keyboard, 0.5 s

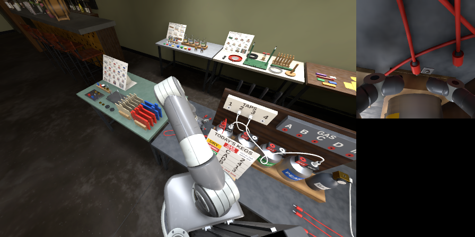R 208 852 547, 48 87 -13, 32 -4 95, 29, tips 0 -27 158, 30 125 157, 0 25 160, -30 125 157. Base. Camera 1669, 0 77 64, 100 0 0

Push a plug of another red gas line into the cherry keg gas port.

> d23 f31 s9 k1
